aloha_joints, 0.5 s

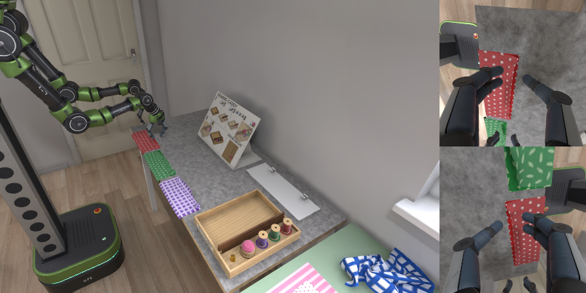R joints -14 16 79 -8 -65 -164, 593 -100 75, -14 0 -99, -99 0 14, 32, tips 0 -25 145, 12 24 147, -12 24 147. L joints -14 17 78 -8 -64 -165, 596 104 74, -14 0 -99, 99 0 -14, 31, tips 0 25 145, 12 -24 146, -12 -24 147. Torso joints 717. Base. Camera 276 -1370 837, 42 72 -56, 87 -50 0
[-0.242, 0.295, 1.370, -0.143, -1.125, -2.872, 0.25, 0.000, 0.025, 0.145, 0.012, -0.024, 0.146, -0.012, -0.024, 0.147, -0.248, 0.285, 1.387, -0.141, -1.128, -2.866, 0.25, 0.000, -0.025, 0.145, 0.012, 0.024, 0.147, -0.012, 0.024, 0.147, 0.717, 0.000, 0.000, 0.000]

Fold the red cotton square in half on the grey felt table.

[-0.248, 0.267, 1.431, -0.158, -1.124, -2.867, 0.25, 0.000, 0.025, 0.145, 0.012, -0.024, 0.146, -0.012, -0.024, 0.146, -0.255, 0.258, 1.449, -0.154, -1.132, -2.861, 0.25, 0.000, -0.025, 0.145, 0.012, 0.024, 0.147, -0.012, 0.024, 0.147, 0.718, 0.000, 0.000, 0.000]
